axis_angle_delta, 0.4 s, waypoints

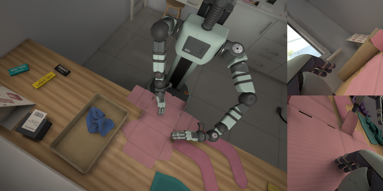R 482 -24 755, 0 0 -100, 76 65 0, 81, tips 13 -10 103, 18 89 104, 3 88 106, -11 90 102. L 629 135 816, 34 -63 -70, -32 62 -72, 81, tips 14 10 104, 18 -88 105, 3 -89 105, -11 -90 103. Base. Camera 915 -48 1664, -44 -11 -89, -45 88 11

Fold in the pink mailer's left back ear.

right position: -0.2 -0.2 -0.7; rotation: -0.47 0.88 0.08 1.9; thumb: 0.1 0.0 0.1; index: 0.0 0.1 0.0; middle: 0.0 0.2 0.2; ring: 0.0 0.0 0.0
left position: 0.0 -4.8 1.2; rotation: 0.89 0.46 0.08 6.5; thumb: -0.1 0.0 0.0; index: 0.0 -0.1 0.0; middle: 0.1 0.0 0.1
base: 0.0 0.0 0.0
